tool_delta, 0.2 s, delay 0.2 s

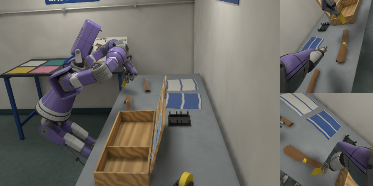R -122 555 1638, -42 91 1, 91 42 -3, 0, tips 7 54 120, 20 33 118, 6 47 63, -10 43 55. L -154 585 1928, -15 98 14, -72 -21 66, 30, tips 55 -104 74, 27 -143 97, 5 -153 102, -18 -145 97. Base. Camera 1628, -2 37 93, 100 6 0

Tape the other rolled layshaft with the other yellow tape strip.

R500500500t511521490i503486490m500498500 L500500500t500500500i500500500m500500500 B494568503
